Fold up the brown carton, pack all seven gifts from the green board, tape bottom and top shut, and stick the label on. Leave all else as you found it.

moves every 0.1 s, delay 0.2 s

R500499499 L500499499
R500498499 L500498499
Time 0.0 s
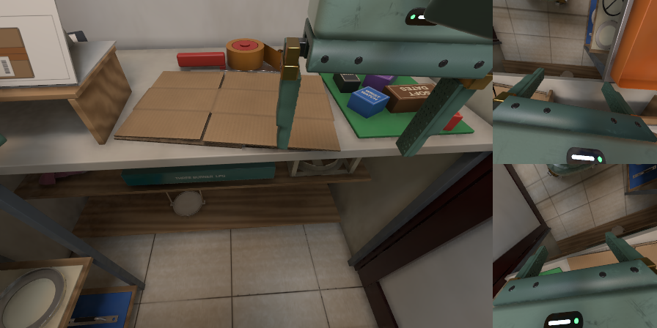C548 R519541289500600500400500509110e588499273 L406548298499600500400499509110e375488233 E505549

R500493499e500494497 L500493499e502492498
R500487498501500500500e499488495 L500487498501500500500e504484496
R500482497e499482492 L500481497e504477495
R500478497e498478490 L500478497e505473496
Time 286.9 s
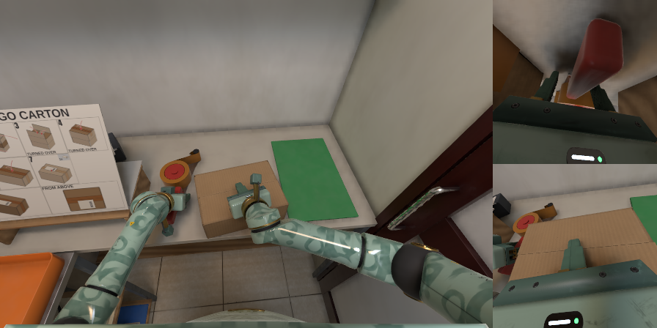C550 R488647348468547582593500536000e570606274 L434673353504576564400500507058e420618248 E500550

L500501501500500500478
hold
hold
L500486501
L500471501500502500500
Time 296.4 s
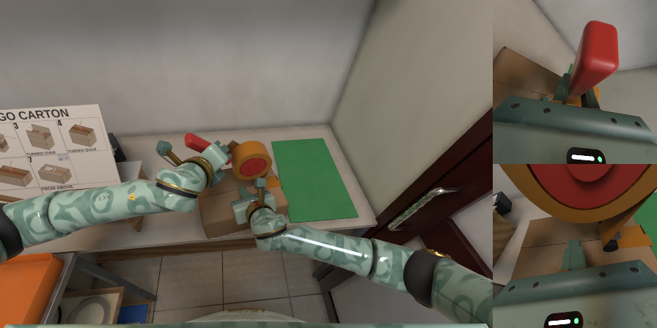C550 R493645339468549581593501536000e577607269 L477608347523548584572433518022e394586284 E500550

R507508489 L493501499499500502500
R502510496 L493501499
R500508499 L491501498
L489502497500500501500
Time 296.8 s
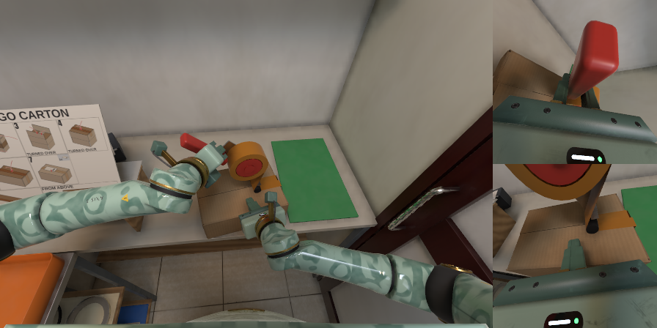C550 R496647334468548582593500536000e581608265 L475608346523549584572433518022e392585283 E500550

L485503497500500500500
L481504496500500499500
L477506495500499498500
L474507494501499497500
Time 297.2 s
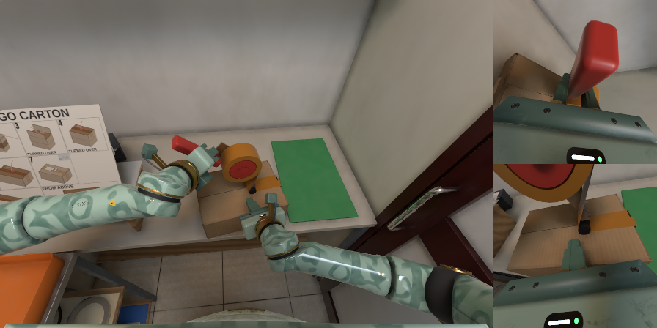C550 R496647334468547582593501536000e581608265 L469609345525547585571431518022e386584279 E500550

L471508493501500496500
L470508493501500496500
L469508494501500497500
L469509494501499497500
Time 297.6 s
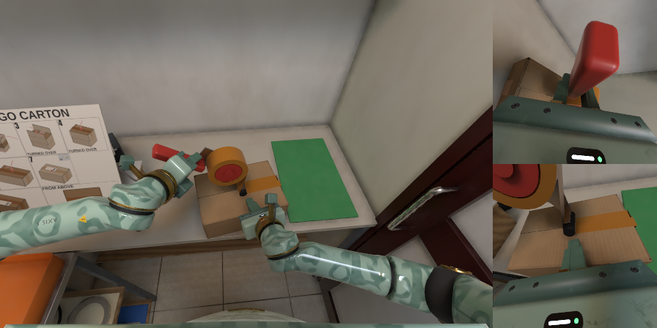C550 R496647334468547582593501536000e581608265 L459611342528543586565426516022e378581272 E500550

L469509493500499497500
L468508493500500497500
L467508493501500497500
L466509492501500497500
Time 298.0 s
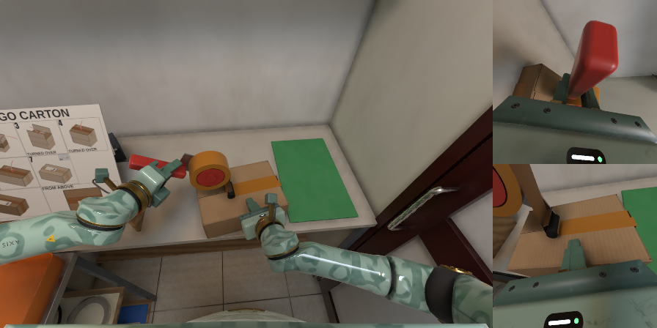C550 R496647334468547582593501536000e581608265 L445614338532539586557419515023e366574258 E500550

L465509492501499497500
L465509492500499497500
L466509493500500498500
L467508493500500498500
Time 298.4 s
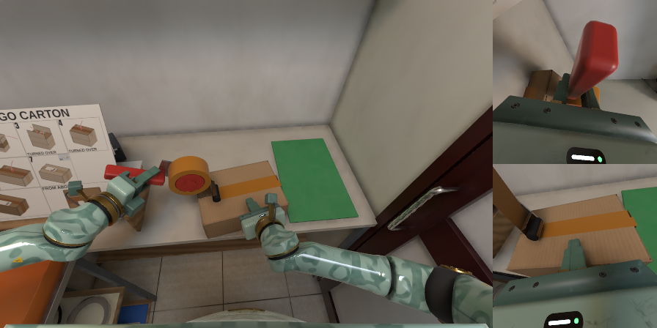C550 R496647334468547582593501536000e581608265 L431617335535534587550415513023e361567248 E500550

L469507493500499499500
L473506494500499499500
L477506495500500500500
L481506496500500501500
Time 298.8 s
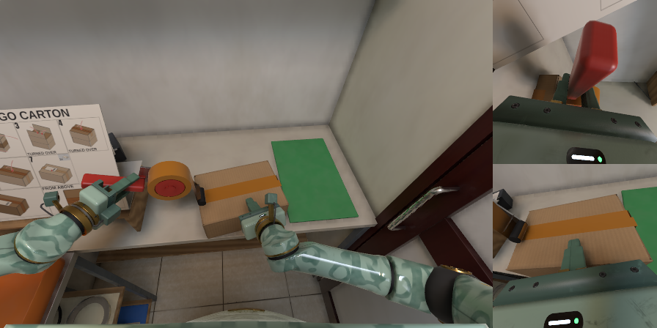C550 R496647334468547582593501536000e581608265 L420619332537530588545411512023e358560242 E500550

L490507499
L499506501
L506504502
L509501503e502505506
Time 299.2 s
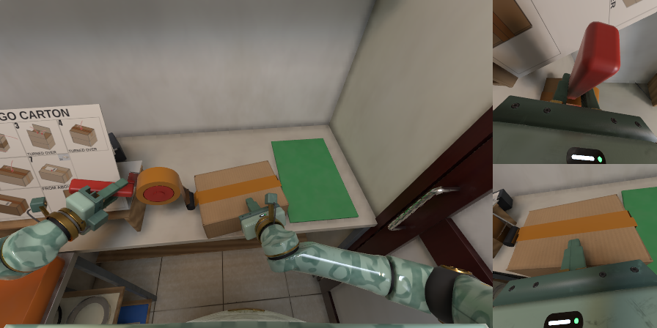C550 R496647334468547582593500536000e581608265 L414623331537531588547412512022e358559241 E500550

L508499502500500499500
hold
hold
hold
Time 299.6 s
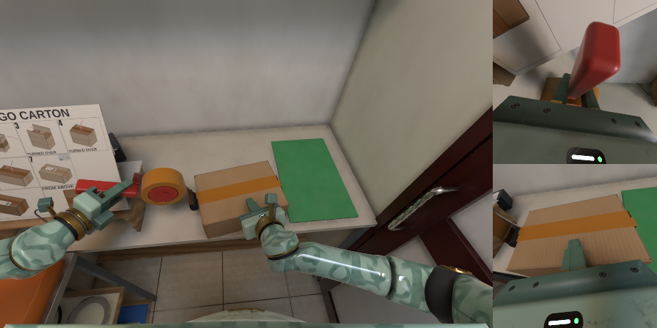C550 R496647334468547582593500536000e581608265 L417623331536532587548413512022e358560243 E500550

hold
L502498501
L503497501
L504497501
L504497501501500498500
hold
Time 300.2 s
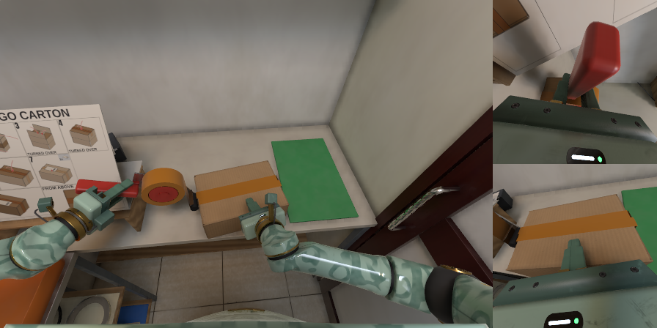C550 R496647334468547582593500536000e581608265 L417623331536533587548413513022e358560243 E500550

L503498502
hold
L504500502
L506503502501500498500
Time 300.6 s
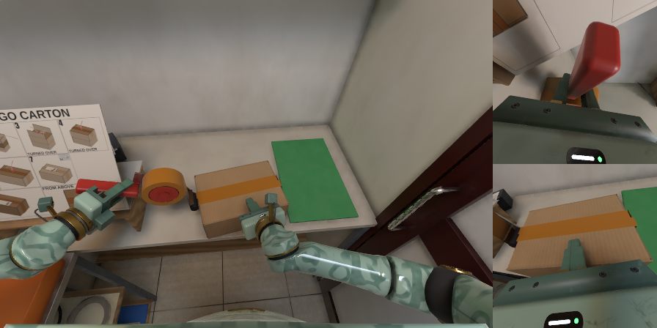C550 R496647334468547582593500536000e581608265 L417623331536533587548413513022e358560243 E500550

L508507502501500499500
L509509503500500499500
L510511503500501500500
L510511503500501500500
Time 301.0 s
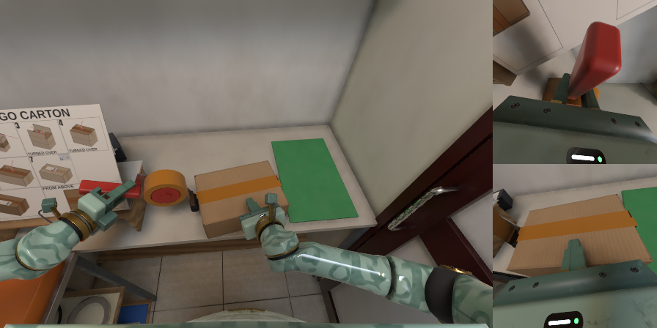C550 R497647334468547582593500536000e581608265 L418625331535533588550414513023e359562243 E500550

L509508502
hold
L505500501500501497500
hold
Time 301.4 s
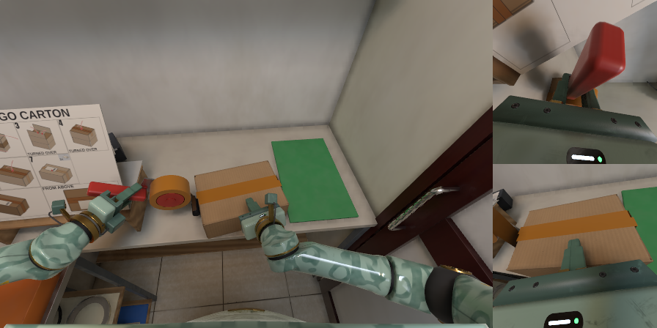C550 R496647334468547582593500536000e581608265 L420630332534535588553416513023e360566245 E500550

hold
L513492504499500503500
L522484506497500510500
L526480507496501513500
L526480507496501513500
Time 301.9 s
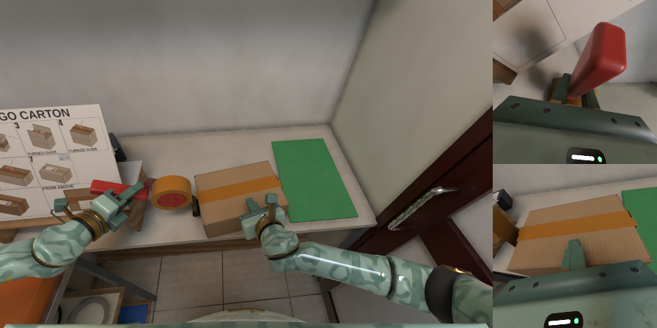C550 R497647334468547582593500536000e581608265 L423627333529540587560422516024e361566247 E500550

L525480507496501513500
L523481506497501512500
L516488504498501506500
L508494502500501500500
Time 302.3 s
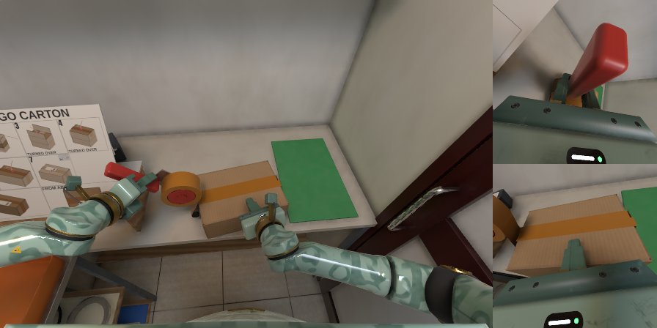C550 R496647334468547582593500536000e581608265 L432620335519551584576439520024e363568255 E500550

hold
L502498500501501497500
hold
hold
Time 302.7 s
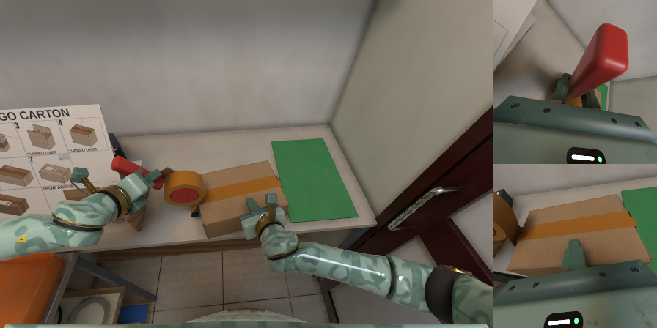C550 R496647334468547582593500536000e581608265 L433619336518552583578441520024e364568256 E500550

hold
Re501494512
Re503485527
Re502478535
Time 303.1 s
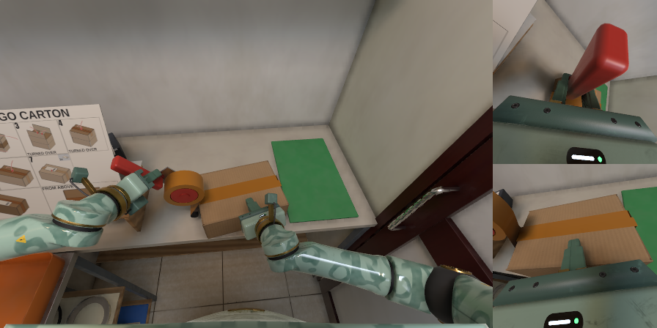C550 R496647334468547582593501536000e581607266 L433619336518552583578441520024e364568256 E500550

Re499475536
R502506500e496474535
Re493474534
Re489473533
